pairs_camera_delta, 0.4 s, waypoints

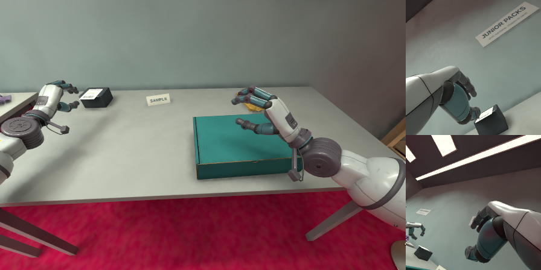R 115 -73 493, -74 -21 63, -21 -83 -52, 50, tips 21 23 153, 30 93 154, 6 94 154. L -571 -167 704, -6 -22 97, 2 97 23, 29, tips 21 -33 153, 29 -83 154, 6 -83 154. Base. Head -5 42. Camera 491, 0 -74 -67

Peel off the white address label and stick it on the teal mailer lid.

R: position x=+2 y=+0 z=+0 rotation rx=+0.0 ry=+0.4 rz=+0.5 grip=+1 thumb thumb_x=+0 thumb_y=+0 thumb_z=+0 middle middle_x=+0 middle_y=+0 middle_z=+0 | L: position x=+2 y=-1 z=-1 rotation rx=+0.0 ry=-0.1 rz=+0.1 grip=+1 thumb thumb_x=+0 thumb_y=+0 thumb_z=+0 index index_x=+0 index_y=+0 index_z=+0 middle middle_x=+0 middle_y=+0 middle_z=+0 | base forward=+13 left=+18 turn_left=+0.0 | head pan=-0.1 tilt=-0.1
